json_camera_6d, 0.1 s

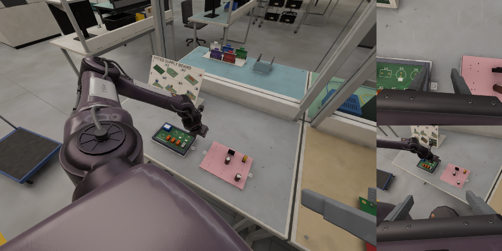R 210 96 195, -22 1 97, 97 7 22, 110. L 59 42 818, 22 32 92, 86 38 -34, 49. Base. Camera 742, 0 -66 -75
{"right": {"position": [0.210, 0.096, 0.195], "rotation": [0.070, -0.997, 0.025, 0.972, 0.074, 0.223], "gripper": 0.110}, "left": {"position": [0.059, 0.042, 0.818], "rotation": [0.455, -0.869, 0.193, 0.862, 0.376, -0.340], "gripper": 0.049}, "base": [0.000, 0.000, 0.000]}

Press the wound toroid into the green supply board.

{"right": {"position": [0.210, 0.096, 0.195], "rotation": [0.069, -0.997, 0.023, 0.972, 0.073, 0.223], "gripper": 0.110}, "left": {"position": [0.116, 0.063, 0.801], "rotation": [0.456, -0.869, 0.193, 0.862, 0.376, -0.340], "gripper": 0.049}, "base": [0.000, 0.000, 0.000]}
